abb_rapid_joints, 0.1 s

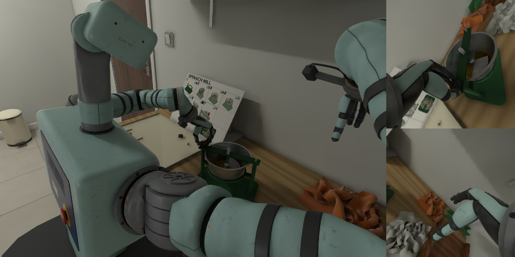R joints 80 99 -31 111 131 -109 74, 442 -346 397, 0 0 -100, 100 0 0, 81, tips 13 -10 103, 18 89 104, 3 89 105. L joints 72 46 -49 133 92 -117 105, 414 53 177, -1 0 -100, -92 40 1, 19, tips 13 -22 104, 18 -55 105, 4 -52 105. Torso joints 230. Base. Camera -69 -441 629, 57 65 -50, 75 -66 0
T_ROB_R: MoveAbsJ [80.4,98.9,-31.4,111.4,130.6,-109.2,73.6], vmax, fine, tool0;
T_ROB_R: g_MoveTo 80.6;
T_ROB_R: Set_thumb [12.6,-10.3,103.3];
T_ROB_R: Set_index [17.8,89.0,104.3];
T_ROB_R: Set_middle [3.4,89.5,105.3];
T_ROB_L: MoveAbsJ [71.7,45.9,-49.3,132.5,92.3,-116.9,105.3], vmax, fine, tool0;
T_ROB_L: g_MoveTo 18.9;
T_ROB_L: Set_thumb [13.0,-22.0,103.7];
T_ROB_L: Set_index [17.6,-54.5,105.4];
T_ROB_L: Set_middle [3.7,-52.4,104.9];
Set_torso [229.9];
Set_base [0.0,0.0,0.0];

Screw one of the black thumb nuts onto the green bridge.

T_ROB_R: MoveAbsJ [80.3,99.0,-31.4,111.5,130.6,-109.1,73.6], vmax, fine, tool0;
T_ROB_L: MoveAbsJ [62.6,45.2,-38.7,129.1,94.4,-104.4,67.2], vmax, fine, tool0;
T_ROB_L: g_MoveTo 3.9;
T_ROB_L: Set_thumb [13.8,-33.3,101.1];
T_ROB_L: Set_index [17.3,-43.3,102.7];
T_ROB_L: Set_middle [3.7,-48.5,103.8];
Set_base [0.0,-0.1,0.0];
